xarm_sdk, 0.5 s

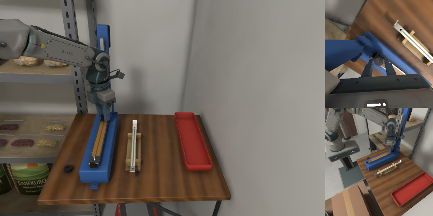R 514 415 90, 3 4 -100, 68 -74 -1, 32. Base. Camera 636 -307 575, 12 84 -53, 99 -10 7
arm.set_servo_cartesian([514.1, 415.1, 90.3, -179.7, -2.7, 42.5])
arm.set_gripper_position(250)
base.move(0.0, 0.0, 0.0)

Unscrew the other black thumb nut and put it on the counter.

arm.set_servo_cartesian([516.5, 414.4, 90.7, -179.7, -2.7, 88.1])
arm.set_gripper_position(144)
base.move(-0.2, 0.0, 0.0)
